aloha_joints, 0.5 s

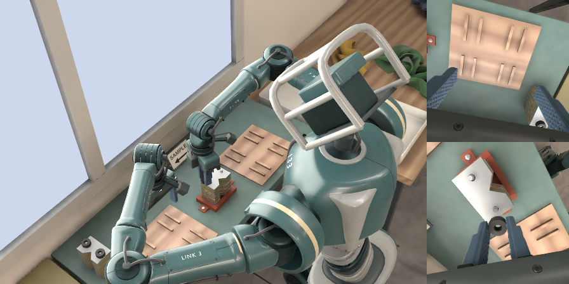R joints 98 8 -100 94 -82 80 -164, 404 42 124, 0 0 -100, -93 37 0, 24. L joints 96 59 -88 118 -84 95 -121, 397 242 177, 0 1 -100, 0 100 1, 110. Torso joints 414. Base. Camera -247 761 1220, 46 -54 -70, -79 -62 -4
[1.668, 1.035, -1.529, 2.054, -1.473, 1.665, -2.116, 1.00, 1.715, 0.134, -1.752, 1.635, -1.436, 1.403, -2.860, 0.22, 0.414, 0.000, 0.000, 0.000]

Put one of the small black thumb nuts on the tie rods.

[1.668, 1.035, -1.529, 2.054, -1.473, 1.665, -2.116, 1.00, 1.711, 0.167, -1.757, 1.678, -1.448, 1.397, -2.895, 0.17, 0.414, 0.000, 0.000, 0.000]
